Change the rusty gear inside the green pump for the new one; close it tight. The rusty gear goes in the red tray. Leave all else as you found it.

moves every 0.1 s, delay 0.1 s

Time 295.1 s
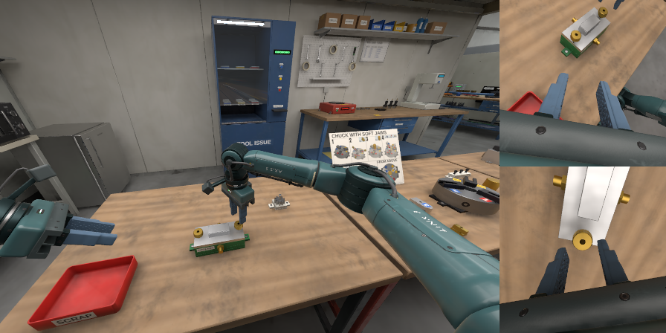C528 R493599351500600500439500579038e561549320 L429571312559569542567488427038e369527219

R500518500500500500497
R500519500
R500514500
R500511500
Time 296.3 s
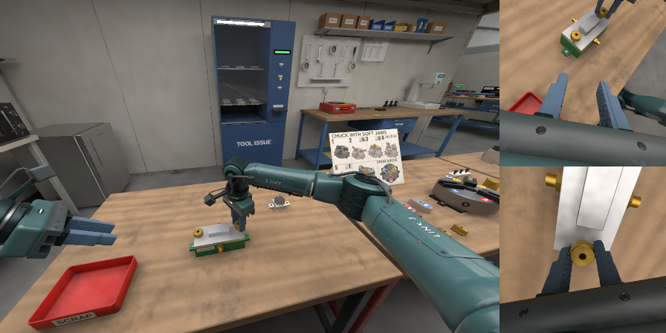C528 R493609351500600500439500579029e561554320 L429572312559569542567488427038e369527219

R500499500500498500500
R500499500500490500500
R500499500500481500500
R500498500500476500500
R500498500500475500500
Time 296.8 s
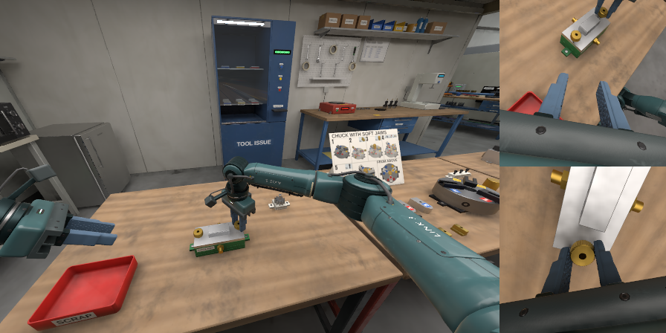C528 R493609351500600500429500571029e561553320 L429571312559569542567488427038e369527219

R500498499500476500500
R500497499500476500500
R501497500500476500500
R501497500500475500500
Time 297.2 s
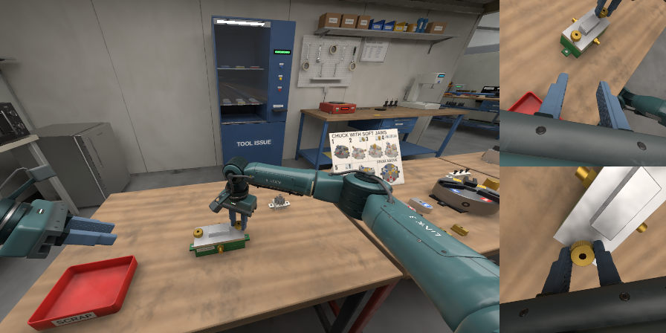C528 R493609350500600500409500542029e562553320 L429572312559569542567488427038e369527219

R500497499500476500500
R500499499500477500500
R500499500500477500500
R500499500500479499500
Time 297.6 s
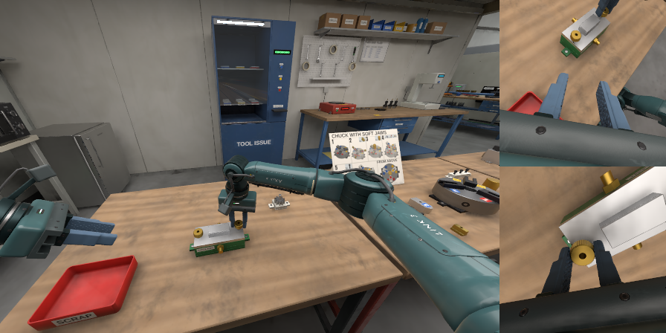C528 R493608350500600500400500507028e562552320 L429572312559569542567488427038e368527219

R500499500500487499500
R500500500500495500500
hold
hold
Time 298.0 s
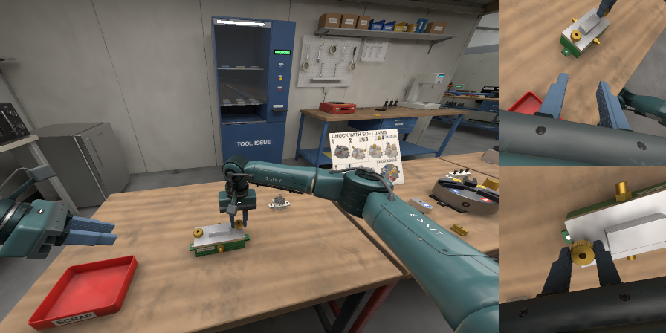C528 R493608350500600500401500487028e562551320 L429572312559569542567488427038e369527219

R501496500500501500500 L499506506498505506500
R502493499500503500500 L499513513496510512500
R506495496500510500500 L500518521496511514500
R511498492500516500500 L500520525496511514500
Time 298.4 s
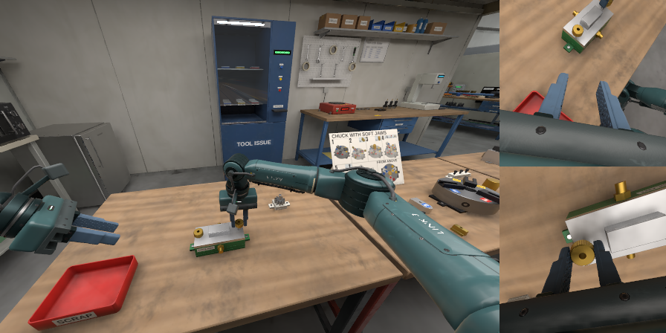C528 R493606350500600500401500488028e562551320 L428574315555575536562491422038e371521226

R516500489500519500500 L499520524496511514500
R520501487500519500500 L499518521496511514500
R520504487500519500500 L499513516496511514500
R519508487500520500500 L499510510496511513500
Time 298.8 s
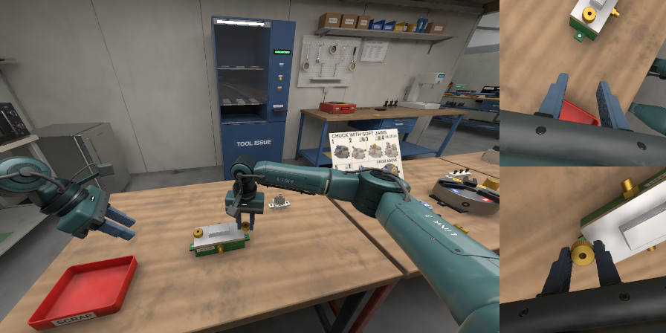C528 R500606346500600500401500515028e570551319 L428583325543587523549498413038e378512246

R516513489499520500500 L499505505498507508500
R512517491499519500500
R510519493500519500500
R510520494500519500500
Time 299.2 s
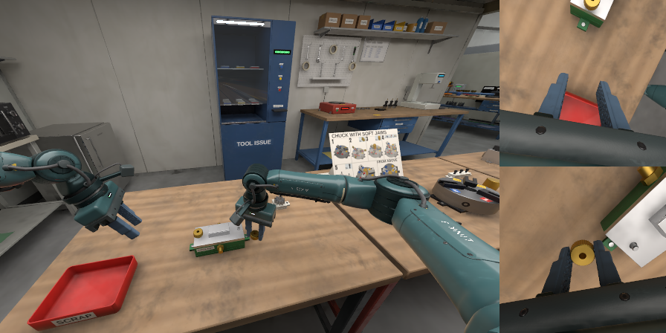C528 R507611341500600500410500543028e578554317 L428585328534593515540500408038e383509253

R509519494500519500500
R507517495500519500500
R504513496500515500500
R502510498500510500500
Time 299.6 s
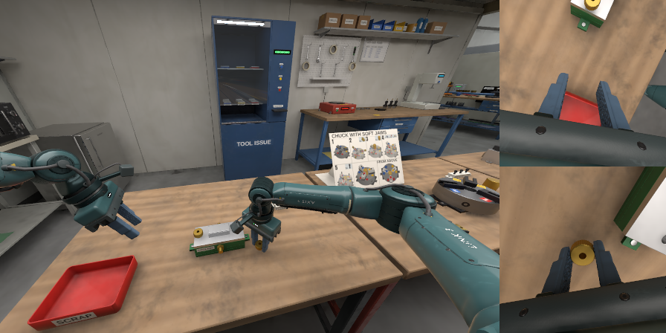C528 R511620339500600500426500567028e581559315 L428585328534593515540500408038e383509253

R501508499
R501507500
R500504500
R500502500
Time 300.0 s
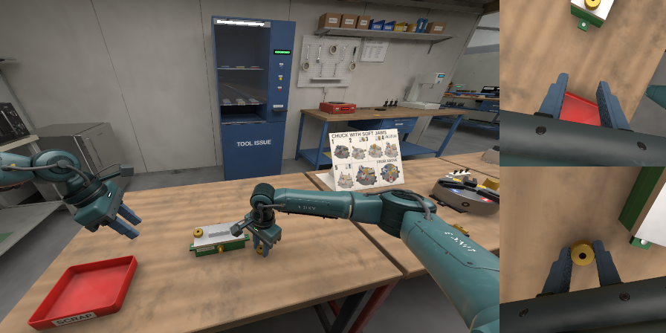C528 R511623338500600500432500573029e582561314 L428585328534593515540500408038e383509253

R500502500500500500500
hold
R500502500500500500515
hold
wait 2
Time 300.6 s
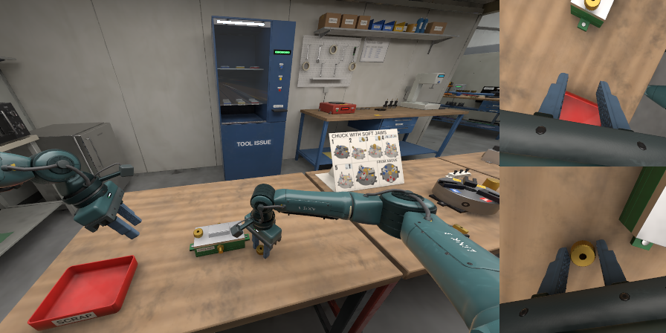C528 R511624338500600500432500574040e582561314 L428585328534593515540500408038e383509253

R500498500
R500488500
R501476500
R504467500
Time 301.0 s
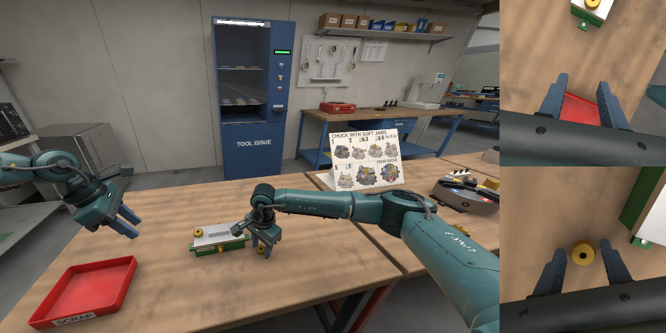C528 R511622338500600500432500574043e582560314 L428585328534593515540500408038e383509253

R507466500499502501500
R509474499498508503500
R509484499496515504500
R510489499496518505500
